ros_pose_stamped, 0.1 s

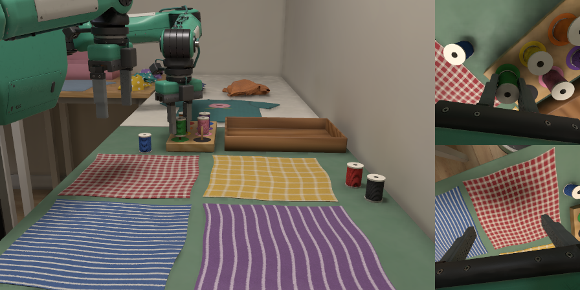R 452 -216 156, 0 0 -100, 0 100 0, 110. L 527 2 57, 0 0 -100, 70 72 0, 31. Base. Camera 788 -974 321, -16 94 -29, 99 17 1
right_pose: {position: {x: 0.4523, y: -0.2156, z: 0.1556}, orientation: {x: 0.000, y: -1.000, z: -0.001, w: 0.001}}
right_gripper: {position: 0.1100}
left_pose: {position: {x: 0.5268, y: 0.0025, z: 0.0566}, orientation: {x: 0.377, y: 0.926, z: -0.001, w: 0.000}}
left_gripper: {position: 0.0308}
base: {forward: 0.0000, left: 0.0000, turn_left: 0.000}

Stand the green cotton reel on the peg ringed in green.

right_pose: {position: {x: 0.4522, y: -0.2158, z: 0.1556}, orientation: {x: 0.000, y: -1.000, z: 0.000, w: 0.001}}
left_pose: {position: {x: 0.5266, y: 0.0025, z: 0.0508}, orientation: {x: 0.377, y: 0.926, z: -0.001, w: 0.001}}
left_gripper: {position: 0.0250}
